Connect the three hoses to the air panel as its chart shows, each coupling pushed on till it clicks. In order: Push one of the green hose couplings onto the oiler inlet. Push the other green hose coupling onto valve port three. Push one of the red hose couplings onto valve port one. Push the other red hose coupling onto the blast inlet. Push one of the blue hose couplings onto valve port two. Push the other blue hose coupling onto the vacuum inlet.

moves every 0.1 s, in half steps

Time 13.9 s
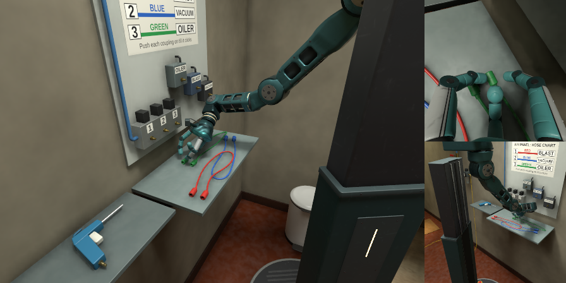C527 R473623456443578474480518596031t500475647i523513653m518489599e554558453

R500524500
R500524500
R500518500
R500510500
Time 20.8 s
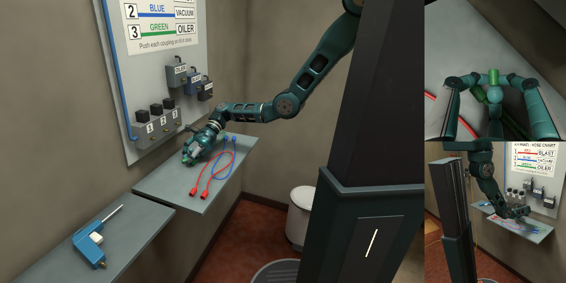C527 R475628455438578489506518598020t500480647i512507649m518489599e565567444

Rt500517492i483490488
Rt500517491
Rt500518490
Rt500519490
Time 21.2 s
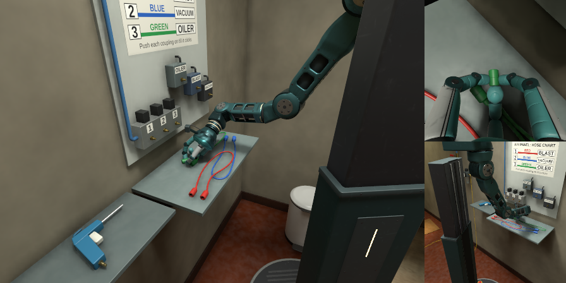C527 R475628455438578489506518598020t500481647i513507649m518489599e565567444

hold
hold
hold
R504490499502502502500
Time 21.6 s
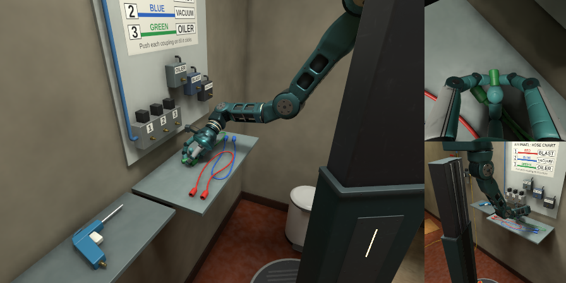C527 R475628455438578489506518598020t500482647i513508650m518489599e565567444

R510474497501502504500
R523452495501506508500
R537436495501510508500
R545420494501518506500
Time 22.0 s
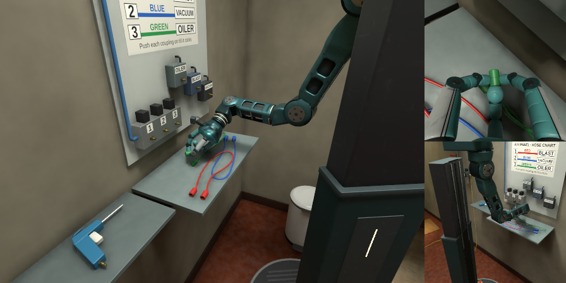C527 R480617454434575494511518598020t500483647i514508650m518489599e573572439

R545408497500524502500
R538398503496526498500
R529392508495528495500
R523390511495530493500
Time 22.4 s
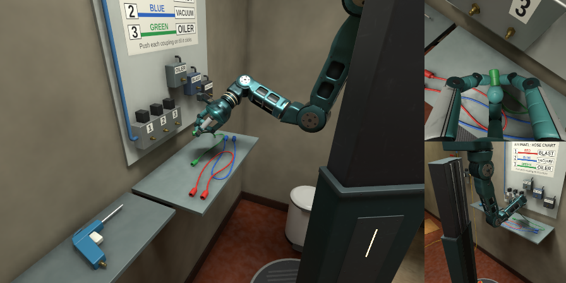C527 R488595455436576505530519593020t500483647i514508650m518489599e582575433

R521390509495530493500
R521388509493530493500
R521388509493532495500
R519388510493534495500
